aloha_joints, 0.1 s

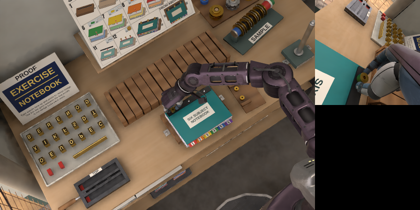R joints 78 25 -96 66 109 -45 -43, 581 -28 87, 0 -1 -100, 31 95 -1, 9, tips 14 24 104, 13 54 105, 5 38 54, -9 35 49, -19 34 44. Torso joints 688. Base. Camera 140 264 1413, 34 -18 -92, -64 -76 -9
[1.362, 0.442, -1.679, 1.147, 1.909, -0.791, -0.755, 0.11, 0.014, 0.024, 0.104, 0.013, 0.054, 0.105, 0.005, 0.038, 0.054, -0.009, 0.035, 0.049, -0.019, 0.034, 0.044, 0.688, 0.000, 0.000, 0.000]

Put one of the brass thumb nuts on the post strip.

[1.362, 0.442, -1.679, 1.147, 1.908, -0.791, -0.755, 0.13, 0.004, 0.024, 0.104, 0.022, 0.054, 0.105, 0.005, 0.038, 0.056, -0.009, 0.035, 0.050, -0.018, 0.034, 0.045, 0.688, 0.000, 0.000, 0.000]
